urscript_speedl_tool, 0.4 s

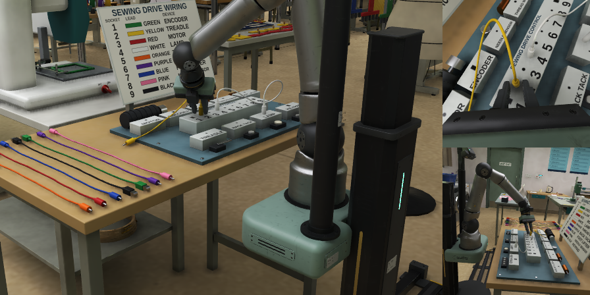R -59 462 1592, 13 82 56, 98 -1 -21, 24. Base. Camera 539, 0 34 94, 100 -1 0

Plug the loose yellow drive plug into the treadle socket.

speedl(in_tool([0.071, -0.001, -0.102, -0.01, -0.12, 0.07]), a=5)
rq_move(191)
set_base([0.000, 0.000, 0.000])
